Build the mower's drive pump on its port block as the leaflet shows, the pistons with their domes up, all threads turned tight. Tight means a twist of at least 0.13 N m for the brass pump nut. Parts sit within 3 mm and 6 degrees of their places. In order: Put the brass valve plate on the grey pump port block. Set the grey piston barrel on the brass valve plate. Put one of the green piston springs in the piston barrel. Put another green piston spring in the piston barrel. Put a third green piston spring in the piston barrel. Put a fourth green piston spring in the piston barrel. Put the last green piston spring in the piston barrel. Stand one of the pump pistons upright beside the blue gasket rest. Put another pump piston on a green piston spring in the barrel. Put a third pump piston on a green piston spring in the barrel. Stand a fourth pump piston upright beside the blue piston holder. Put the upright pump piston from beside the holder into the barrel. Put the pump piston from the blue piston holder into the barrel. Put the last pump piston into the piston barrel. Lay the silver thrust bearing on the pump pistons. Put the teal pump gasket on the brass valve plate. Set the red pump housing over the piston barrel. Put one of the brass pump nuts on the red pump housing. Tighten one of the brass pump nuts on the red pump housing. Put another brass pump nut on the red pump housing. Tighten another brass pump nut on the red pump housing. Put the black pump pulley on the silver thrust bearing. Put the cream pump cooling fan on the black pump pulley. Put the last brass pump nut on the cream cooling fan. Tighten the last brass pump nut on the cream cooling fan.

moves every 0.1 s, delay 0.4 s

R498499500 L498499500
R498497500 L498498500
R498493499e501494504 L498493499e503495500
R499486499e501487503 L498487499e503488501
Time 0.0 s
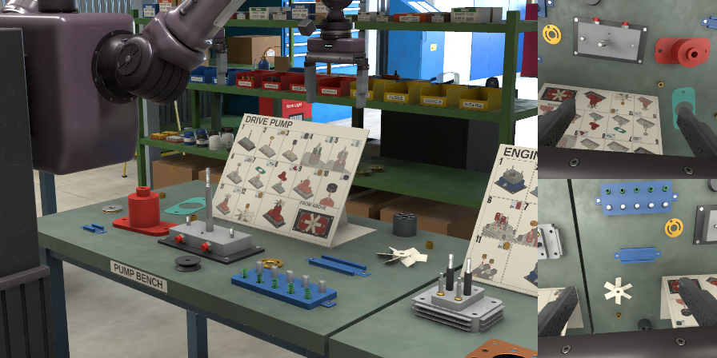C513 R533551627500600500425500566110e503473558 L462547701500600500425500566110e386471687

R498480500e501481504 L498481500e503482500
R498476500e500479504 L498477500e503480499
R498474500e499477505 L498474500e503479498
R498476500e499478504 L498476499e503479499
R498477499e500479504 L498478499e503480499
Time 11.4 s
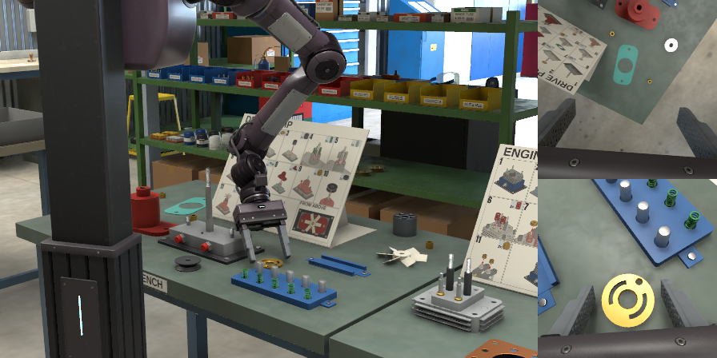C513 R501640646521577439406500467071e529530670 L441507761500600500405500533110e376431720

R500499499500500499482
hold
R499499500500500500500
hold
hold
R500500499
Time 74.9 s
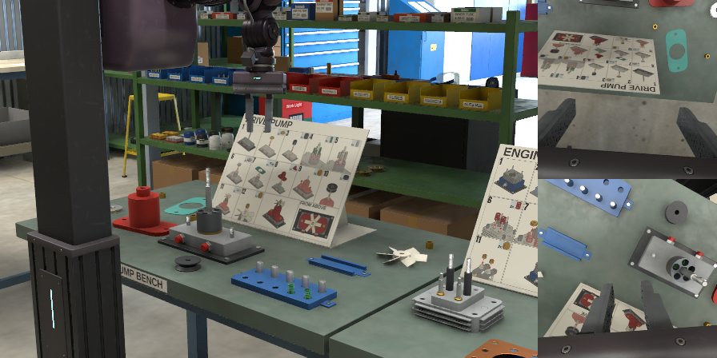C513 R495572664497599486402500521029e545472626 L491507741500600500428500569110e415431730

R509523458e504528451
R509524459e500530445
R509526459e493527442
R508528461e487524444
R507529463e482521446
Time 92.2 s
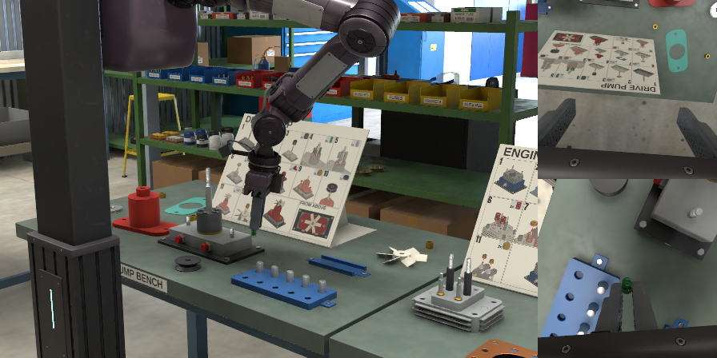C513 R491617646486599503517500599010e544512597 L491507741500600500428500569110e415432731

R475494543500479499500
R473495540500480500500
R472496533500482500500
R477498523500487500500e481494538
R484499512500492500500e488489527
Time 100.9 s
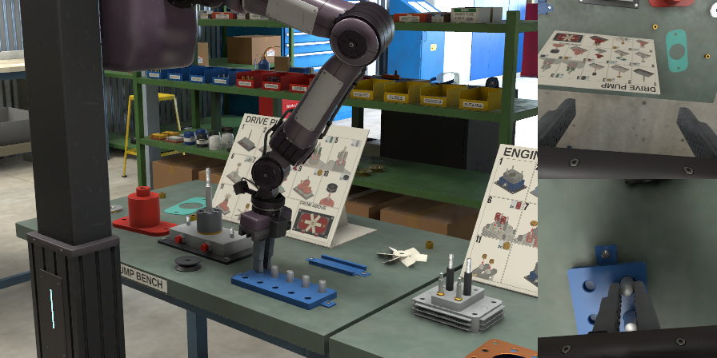C513 R495636628490599509569500573013e539513580 L491507740500600500428500569110e415432731

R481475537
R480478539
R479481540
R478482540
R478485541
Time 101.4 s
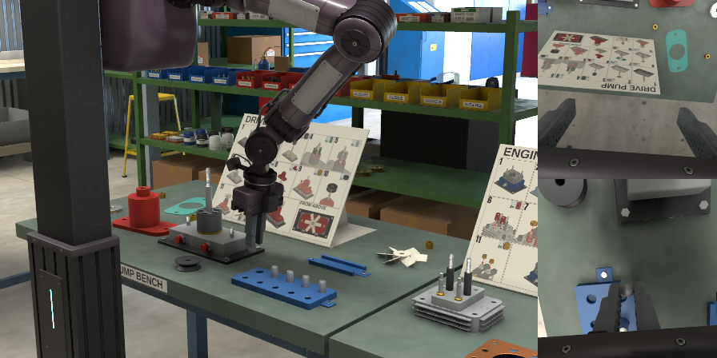C513 R490623640490599510569500573013e542513589 L491507740500600500428500569110e415432731

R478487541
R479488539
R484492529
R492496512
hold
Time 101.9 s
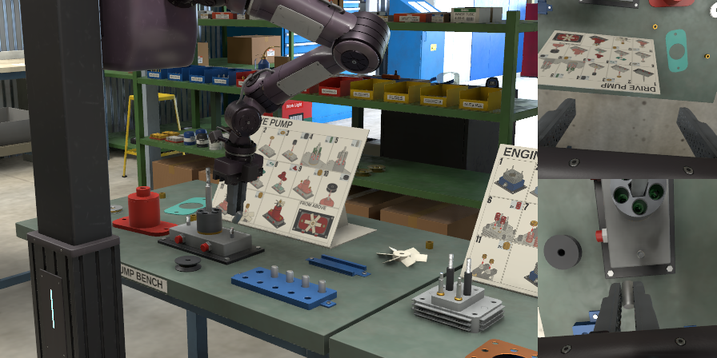C513 R479614663490599509569500573000e541521614 L491507740500600500428500569110e415432731

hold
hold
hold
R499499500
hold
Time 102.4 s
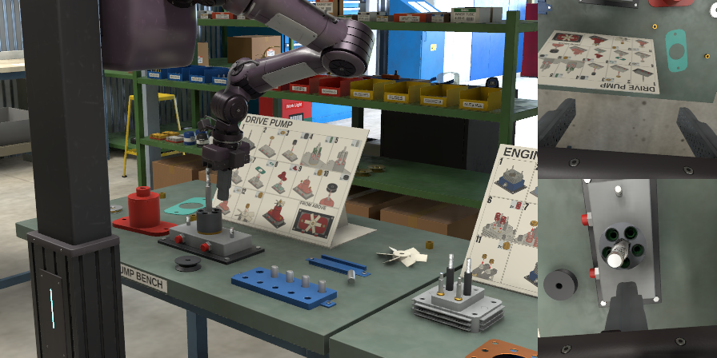C513 R474611673490599509569500573000e538522623 L491507741500600500428500569110e415432731

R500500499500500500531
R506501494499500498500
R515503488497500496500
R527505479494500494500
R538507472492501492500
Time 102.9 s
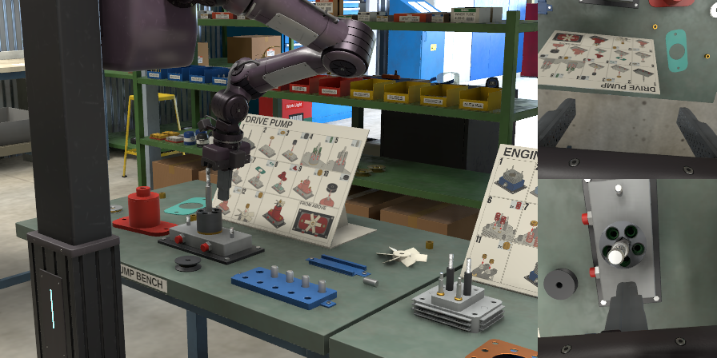C513 R474611673490599509569500573000e538522623 L491507741500600500428500569110e415432731

R544508468491501491500
R546508466491500490500
R545508466491500489500
R545508466490501489500
R545508466490501490500
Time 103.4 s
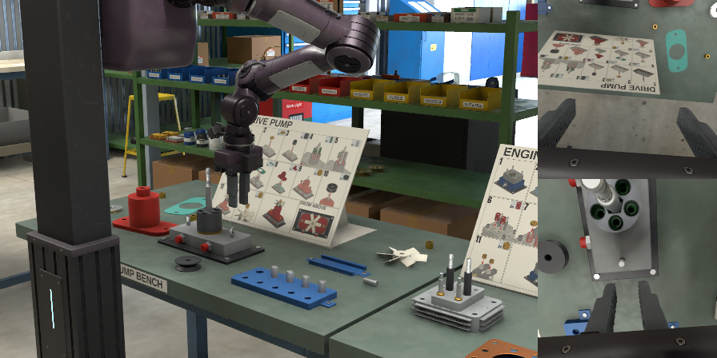C513 R488613663500600499569500572031e541519617 L491507741500600500428500569110e415432731

R545509466490500490500
R544511467491500490500
R544512467491501490500
R543514467490501490500
R542515469490500490500
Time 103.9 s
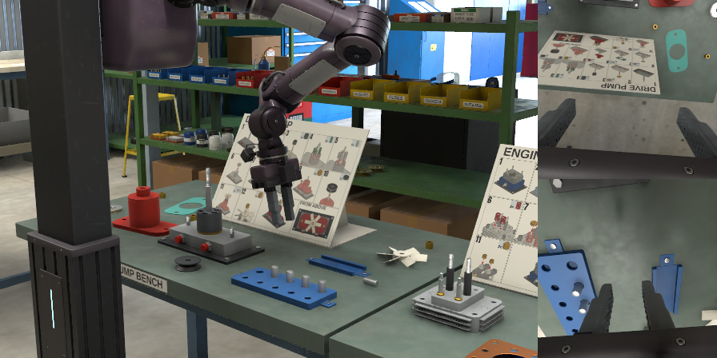C513 R513618644519596481570500571031e544515608 L491507740500600500428500569110e415432731

R542517469491500489500
R540518471491500490500
R532518475492500492500
R525517481494500493500
R514515489497500496500
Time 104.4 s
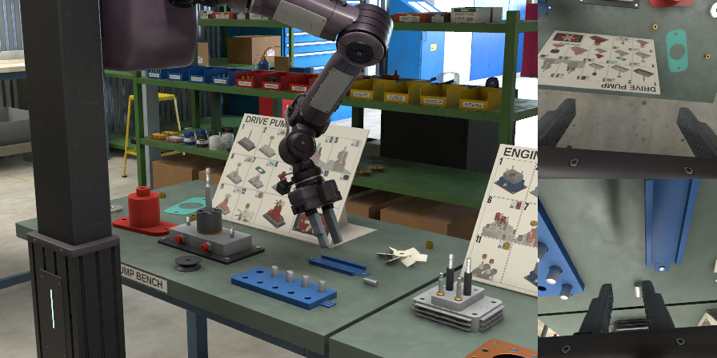C513 R538626625535586464571501571031e543516605 L491507740500600500428500569110e415432731

R504512496499500498500
R499510499
R498509500
R499506500
R499503501
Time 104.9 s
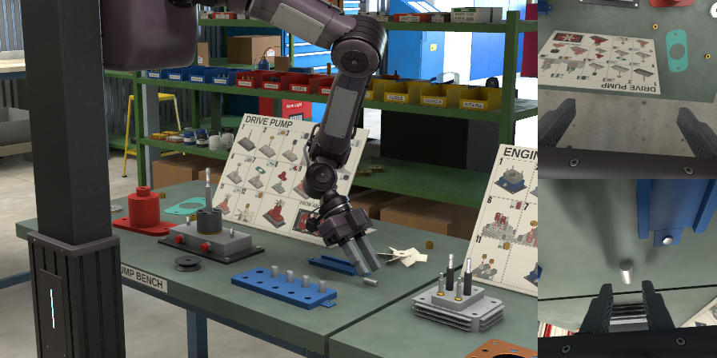C513 R552636615545577454571500571031e540521609 L491507740500600500428500569110e415432731

R499501500
hold
hold
R498499500500500500469
hold
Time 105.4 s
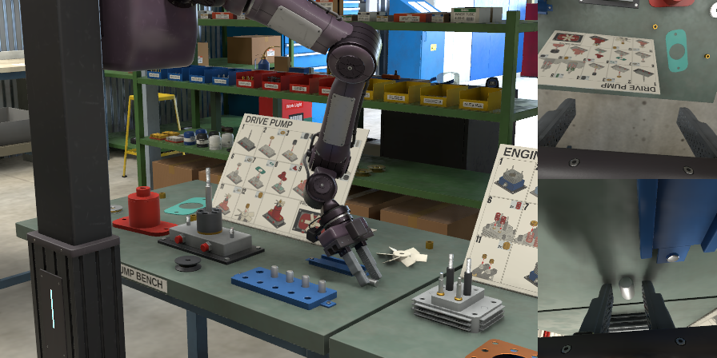C513 R552640615545577454571500571031e539523610 L491507740500600500428500569110e415432731

hold
hold
hold
hold
hold
hold
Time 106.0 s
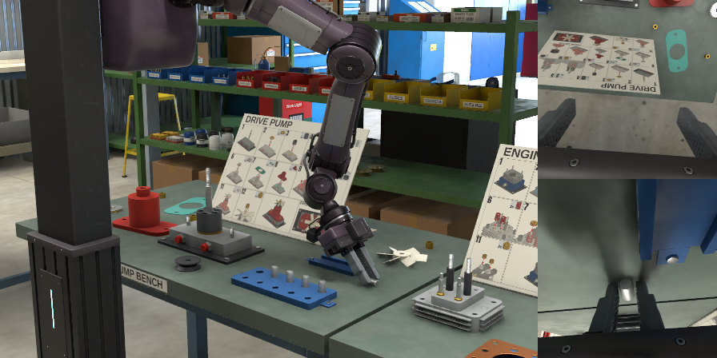C513 R552640615545577455571500571014e539523610 L491507740500600500428500569110e415432731

R499495499
R499491499
R499487500502501501500
R498485500504503504500
R498489499507506507500
R497494498510507509500
R497497498513508511500
